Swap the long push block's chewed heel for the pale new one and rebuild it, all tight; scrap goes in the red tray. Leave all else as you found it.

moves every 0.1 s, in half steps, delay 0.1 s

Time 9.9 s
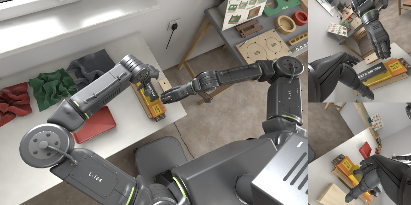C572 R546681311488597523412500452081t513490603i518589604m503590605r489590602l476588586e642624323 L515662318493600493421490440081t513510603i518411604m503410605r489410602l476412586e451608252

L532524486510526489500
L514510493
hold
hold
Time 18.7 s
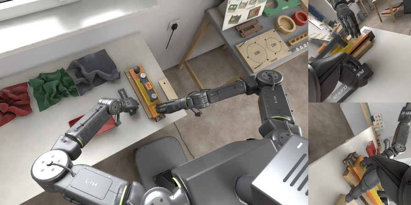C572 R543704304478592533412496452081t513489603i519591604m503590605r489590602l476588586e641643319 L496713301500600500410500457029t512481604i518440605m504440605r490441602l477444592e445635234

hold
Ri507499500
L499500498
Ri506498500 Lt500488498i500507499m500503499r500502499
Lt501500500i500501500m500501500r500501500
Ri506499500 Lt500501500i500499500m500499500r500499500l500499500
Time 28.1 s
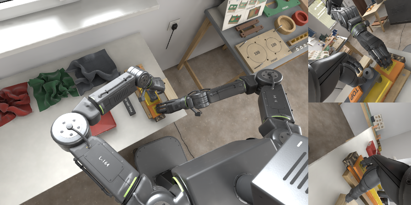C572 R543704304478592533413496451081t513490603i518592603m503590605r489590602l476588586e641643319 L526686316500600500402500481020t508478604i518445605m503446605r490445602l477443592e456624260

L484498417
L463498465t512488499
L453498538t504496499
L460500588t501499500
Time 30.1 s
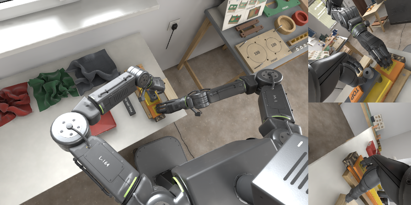C572 R543704304478592533413496451081t513490603i518592603m504590605r489590602l476588586e641643319 L526686316500600500402500482019t508477604i518445605m503446605r490445602l477443592e457623260

L505498406
Lt513487500
Lt504495499
Lt501499500
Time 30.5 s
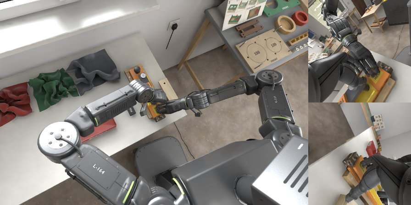C572 R543704303478592533412497452081t513490603i517591603m504589605r489590602l476588586e641643319 L527685303500600501402500481018t513476605i518446605m503445605r490445602l477443592e452620254

Lt499501500
hold
L496500498
L477500508
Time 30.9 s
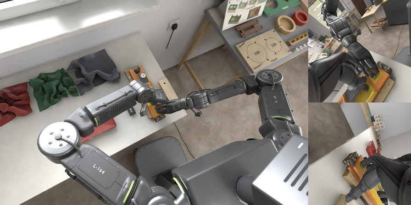C572 R543704304478592533413497452081t513490603i518591603m504589605r489590602l476588586e641643319 L527685303500600500402500481018t513476604i518446605m503445605r490445602l477443592e451620253

L458500523
L451500561
L461500593
L484500604e541512559
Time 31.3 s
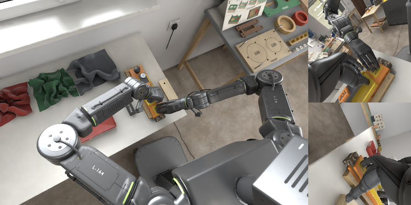C572 R543704303478592533412497452081t513490603i517591603m503589605r489590602l476588586e641643319 L523685307500600500402500482019t513476604i518446605m503443606r490437604l477443592e451622253

L511502586m500508498r500507498e545506561
L535504525m500506499r500501499e526494536
L550500460m500502500e504488507
L538498408e476478470
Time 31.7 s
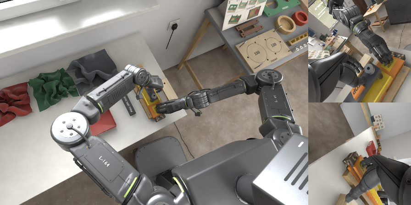C572 R543704304478592533413496452081t513490603i518592603m504590605r489590602l476588586e641643319 L524686319500600499402500482018t513476604i518445605m503446605r490445602l477443592e457623261

L512496391m500499500r500500501
L482498418t509494500
L460498469t507488499
L451500539t502497500
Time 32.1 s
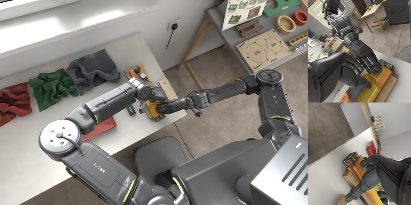C572 R543704303478592533413497452081t513490603i518591603m504589605r489590602l476588586e641643319 L526685305500600501402500481020t512478605i518446605m503445605r490445602l477443592e452620255

L460502588
L486502603t499501500
L512502583m500509498r500506498e543506558
L534502523m500505499r500501499
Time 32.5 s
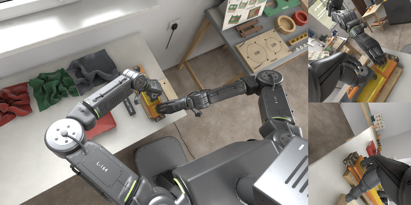C572 R543704304478592533412497452081t513490603i518592603m503590605r489590602l476588586e640643319 L522685316500600500402500482022t513476605i518440606m503443605r490444603l477443592e454623257

L547500466m500501500
L524498449
Ri505496501 L491498461500496500500
Ri505496501 L479498478500484500500t506496500
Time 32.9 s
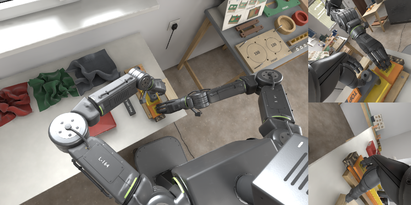C572 R543704304478592533413496452081t513490603i518592603m504589605r489590602l476588586e641643319 L526685315500600500402500481024t506482605i518446605m503445605r489445602l477443592e456621260

L483496489500470500500t508492499e483480478
L492492496500460500500t505493499
L496488498499456498500t503494499i500501500
L499482498499464498500
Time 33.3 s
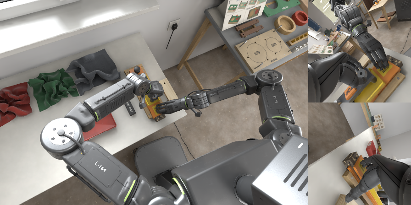C572 R543704304478592533413497452081t513490603i518591603m504589605r489590602l476588586e641643319 L524685313500600500406500467021t514477605i518444606m503445605r489445602l477443592e453619256

Ri506497501 L501480497500474500500
Li500503499
L500490500i500504499
L500496500t500496499
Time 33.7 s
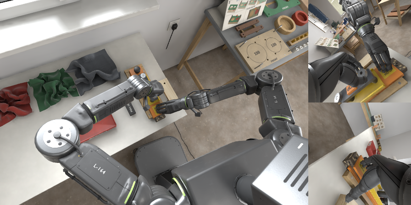C572 R543704304478592533413497452081t513490603i518591603m504589605r489590602l476588586e641643319 L524682313500600500411500454020t514477605i518443606m503445605r489445602l477443592e452615255

Li500504499
Lt499495499i500505499
hold
hold
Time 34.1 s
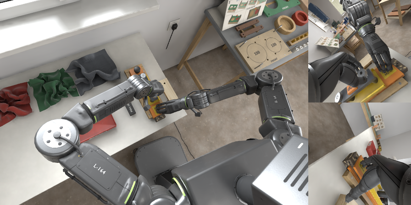C572 R543704304478592533413497452081t513490603i518591603m504589605r489590602l476588586e641643319 L524682313500600500411500454020t513476604i518443606m503445605r489445602l477443592e452615254

Li499505498
Lt500495499
Lt500498500i500502499m500505500r500504500l500505500
Lt500499500i500500501
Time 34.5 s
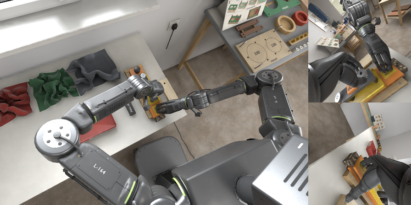C572 R543704304478592533413497452081t513490603i518591603m504589605r489590602l476588586e641643319 L524682313500600500411500454020t512477605i518444605m503445605r489445602l477443592e452615254

Lt501495499i500501500m500500499r500504500
Lt501489497i500504499m500499499
Lt501488497i500505498m500500499
Lt500490497m500502499
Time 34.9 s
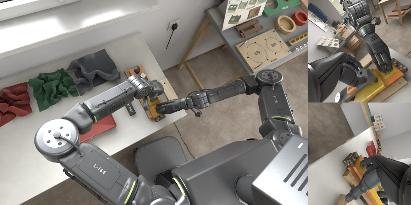C572 R543704304478592533413497452081t513490603i518591603m504589605r489590602l476588586e641643319 L524682313500600500411500454019t513475604i518443606m503445605r489449602l477448592e452615255

L499494498i499507498m500504499
L498480497t501491498
L494470487
L482464469500498500500
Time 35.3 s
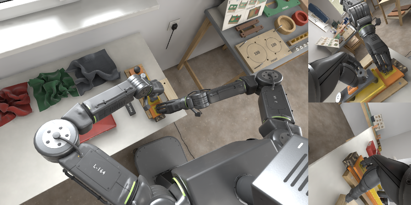C572 R543704304478592533413497452081t513490603i518591603m504589605r489590602l476588586e641643319 L524681313500600500411500454018t512475604i517443605m503445605r489450602l477448592e452615254

L468468444t501490497e469480442
L456478421i500508498e462486420
L447490405t501488497e455492398
L442500397499498498500i500509498
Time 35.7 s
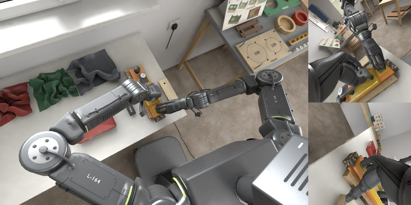C572 R543704304478592533413497452081t513490603i518591603m503589605r489590602l476588586e641643319 L519676305500600500412500453018t512475604i518443605m503446605r489450602l477448592e448612247

L443514399
L448538407t501488496
L461562425
L475582452
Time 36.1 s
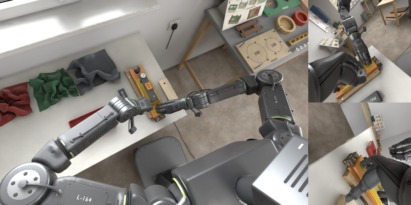C572 R543704304478592533413497452081t513490603i518591603m504589605r489590602l476588586e641643319 L510679290500600501412501452018t512475604i518443605m503446605r489450602l477448592e442613229

L487592473
L495594489e502534513
L498592494e504528524
L501590497501498502500
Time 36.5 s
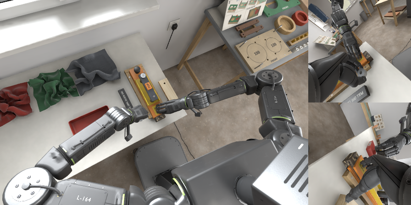C572 R543704304478592533413497452081t513490603i518591603m504589605r489590602l476588586e641643319 L507693285501600500412500452018t512475604i518443605m503445605r489450602l477448592e441619225

L501588497
L501586497
L500578500
L500564500
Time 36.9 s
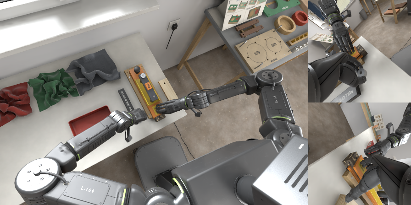C572 R543704304478592533413497452081t513490603i518591603m504589605r489590602l476588586e641643319 L507707285500600500413500451018t512475604i518443605m503445605r489450602l477448592e442624229

L502546499
Ri507498500 L501526497
hold
hold
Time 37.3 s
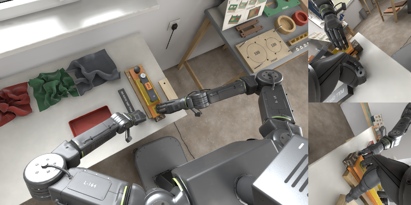C572 R543704304478592533413497452081t513490603i518591603m504589605r489590602l476588586e641643319 L507714285500600500413500452018t512475604i518443605m503446605r489450602l477448592e443629232

hold
Lt502490498i499507498m501503499
Lt501496499i500503499m500501499
Lt500501500i500499500m500499500
Lt500501500i500499500m500499500r500498500l500498500
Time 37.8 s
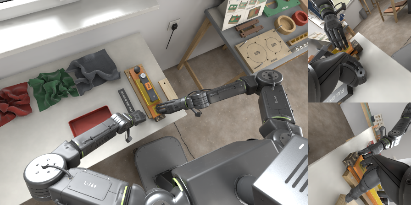C572 R543704304478592533412497452081t513490603i518591603m504589605r489590602l476588586e641643319 L507714285500600500413500451018t512475604i518443605m503445605r489450602l477448592e443629232

Lt500502500i500498500m500498500r500497500l500497500
Lt500502500i500497500m500497500r500497500l500497500
Lt500506500i500494500m500494500r500494500l500494500
Lt500510500i500492500m500493500r500490500l500490500
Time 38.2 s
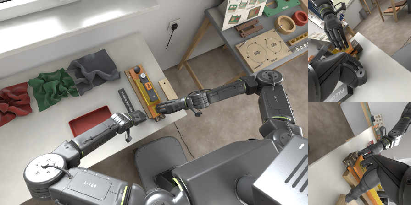C572 R543704304478592533412497452081t513490603i518591603m504589605r489590602l476588586e641643319 L507714285500600500413500451022t512477604i518441605m503443605r489447602l477445592e443629232

Lt501510500i499492500m500494500r500491500l500491500
Ri507497500 Lt501508500i499494500m500496500
Lt501505500i499496500m500497500
Lt500500501
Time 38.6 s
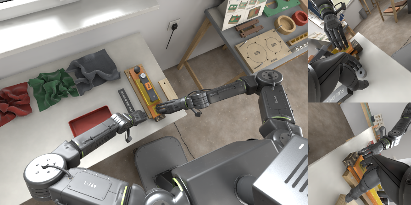C572 R543704304478592533412497452081t513490603i518591603m504589605r489590602l476588586e641643319 L507714285500600500413500452040t513487604i517434605m503436605r489437602l477435592e443629232

L500498500t500497500i500502500m500500501
L500486500t500493499m500501500
L500470500t500488499i500505500m500503500
L499440503t501486498i500507500m500504499
L501414509t500503500i500501500m500501500e492460484
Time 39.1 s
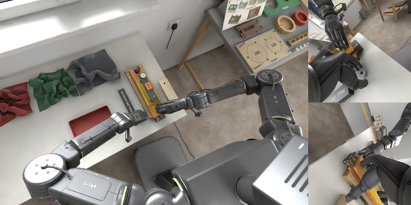C572 R543704304478592533413497452081t513490603i518591603m504589605r489590602l476588586e641643319 L507713285500600500413500451033t513481604i517435605m503436605r489437602l477435592e443628231

L500394526t499508501m500499500e493448493
Ri506497501 L501384545
L501384567
L499390582
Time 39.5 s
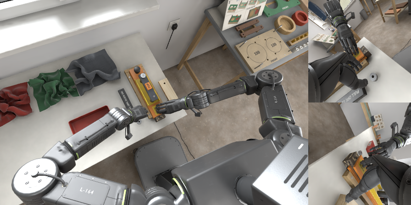C572 R543704304478592533412497452081t513490603i518591603m504589605r489590602l476588586e641643319 L507698289500600501413500451034t513483604i517437605m503437605r489437602l477435592e442621230

L499406601
L499424615
L500448627e535486594
L498470635e544498600
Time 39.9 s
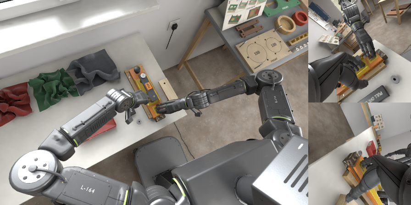C572 R543704304478592533412497452081t513490603i518591603m504589605r489590602l476588586e641643319 L507683303500600500413500451035t512485604i517436605m503437605r489437602l477435592e444616237

L499486640e551510603
L499496640e558520603
L498498635e563520595
L499500625
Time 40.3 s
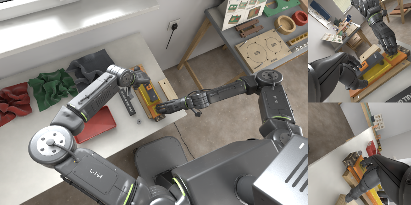C572 R543704304478592533413497452081t513490603i518591603m504589605r489590602l476588586e641643319 L507679324500600499412499452035t512485604i517436605m503437605r489437602l477435592e451616253

L500504598
L500506569
L498506540
L497506521
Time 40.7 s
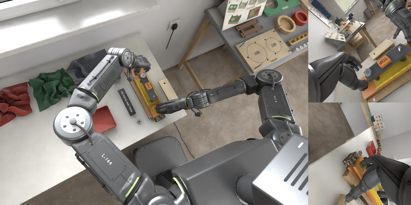C572 R543704304478592533413497452081t513490603i518591603m504589605r489590602l476588586e641643319 L507679341500600499412500452035t512485604i517436605m503437605r489437602l477435592e460619265

hold
hold
hold
hold
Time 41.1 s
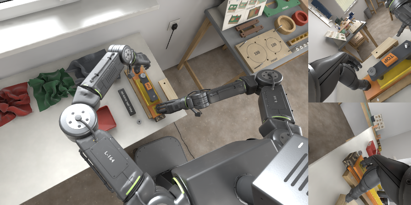C572 R543704304478592533413497452081t513490603i518591603m504589605r489590602l476588586e641643319 L507680344500600500413500451035t512485604i517436605m503437605r489437602l477435592e462620267

L499506498t500497500i500501500m500502500r500502500l500502500
L498514501t500495500i500504500m500504500r500505500l500505500
L498522501t500495500m500504500
L500526500t500495500i500504500m500504500r500505500l500505500
Ri506496501 L499526498t500496500i500504500m500504500r500504500l500504500
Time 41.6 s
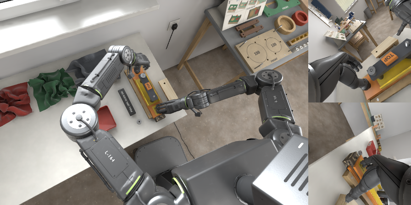C572 R543704304478592533412497452081t513490603i518591603m504589605r489590602l476588586e641643319 L506682345500600500413500451028t512480604i517440605m503440605r489441602l477439592e462622267

Ri506496501 L499524498i500504500m500504500
Ri506496501 L499520498t500499500i500499500m500499500
Ri506496501 L505512497t500495499i500501500m500501500
Ri506496501 L530506483t500499500
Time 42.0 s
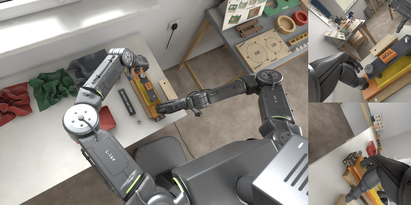C572 R543704304478592533413497452081t513490603i518591603m504589605r489590602l476588586e641643319 L506685345500600500413500451021t513477604i517443605m503444605r489444602l477443592e463624267

Ri506496501 L553502465t500498499m500501500e494482494
Ri506496501 L558500431t501493498i500504499m500502499e478474481
Ri506496501 L545500408499502498500t502499500i501499500m501500500e464468464
L510500417t510491500i500501500m500501500
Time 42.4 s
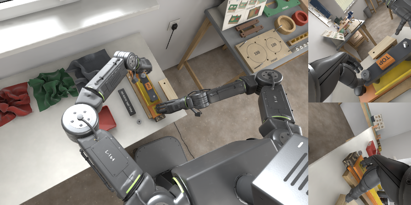C572 R543704304478592533413496452081t513490603i518591603m504589605r489590602l476588586e641643319 L511686341499600501413500451021t503479603i517445605m503445605r489445602l477443592e462622266

L476498453t513481498i500503500m500502500r500504500l499504500
L442498521t504488497i500503499r500500501l499500500
L432502576t501505501i500499501m500499501l500499500
Ri506497501 L451502597i500498501
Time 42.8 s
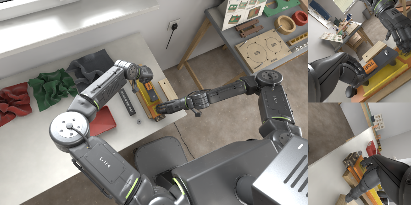C572 R543704303478592533412497452081t513490603i517591603m504589605r489590602l476588586e641643319 L511686332500600500412500453008t513467602i517447604m503447604r490439604l477445592e457620261

L481504587r500506498
L523502535m500505499r500502499e531498530
Ri506496501 L558498476i500504499m500501499r500500499e501478502
L565498424i500501500r500499500e472466475
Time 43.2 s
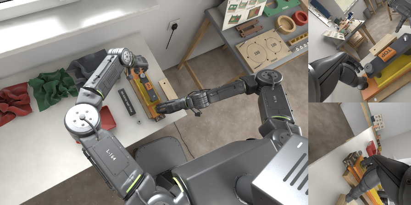C572 R543704304478592533413497452081t513490603i518592603m503590605r489590602l476588586e641643319 L507686345501600499412500452018t513476604i518445605m503445606r490445602l477443592e464625268

L547498397
L509498412t508496500i500499500
L474498453t511488499
L442498521t504496499
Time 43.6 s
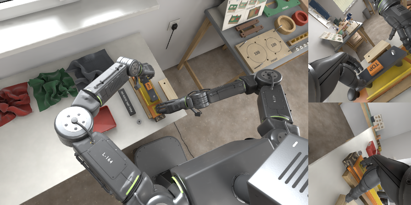C572 R543704304478592533413496451081t513490603i518591603m504589605r489590602l476588586e641644320 L514686334500600500412500452022t510480605i518446605m503445605r490445602l477443592e458620263

L433502573t501499500e528530532
L451502597e550526551
L482504586t499501501m499507499r500506499
L525502534i499508499m500505499r500502500
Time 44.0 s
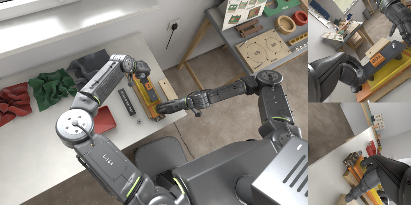C572 R543704304478592533412497452081t513490603i518592603m503590605r489590602l476588586e640644319 L507686340500600500412500453023t513476604i519438606m503441606r490443602l477443592e460623265

L558500476m500501500
L565496424i500501500
Re491502504 L547498397e456466455
L509498412t512496500
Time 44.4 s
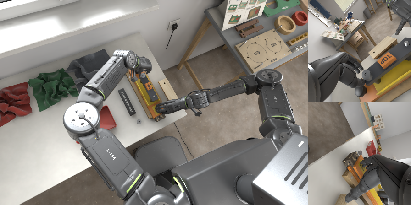C572 R543704304478592533413496451081t513490603i518592603m503590605r489590602l476588586e641643319 L512686342500600500412500452021t502479604i518446605m503445605r490445602l477443592e462622267

Ri505496501 L474498453t514489499
L442498521t504496499
L432502576
L451502597t499501501
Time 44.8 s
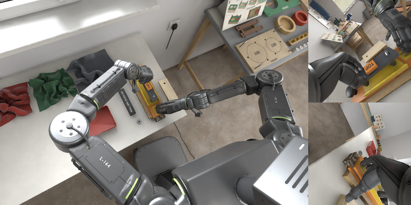C572 R543704303478592533412497452081t513490603i517591603m503590605r489590602l476588586e640643319 L511686332500600500412500453017t514475604i518445605m503445605r490439603l477443592e457620261

L481504587r500506498
Ri507496501 L523502535m500505498r500501499e531498530
Ri506496501 L558498476m500501500e502476503
Ri506496501 L565496424
